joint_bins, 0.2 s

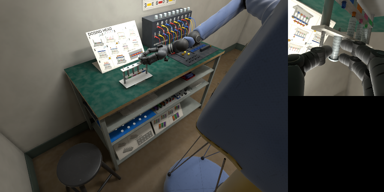R joints 92 55 -123 133 11 -36 -17, 715 -59 959, 70 60 -38, -68 72 -13, 13, tips 0 -19 177, 15 18 178, -15 17 179. Torso joints 668. Base. Camera 25 554 1474, 54 -49 -68, -67 -74 -1

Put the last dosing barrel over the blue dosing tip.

128 128 128 128 128 128 128 28 128 125 129 128 131 128 128 131 128 128 128 128 128
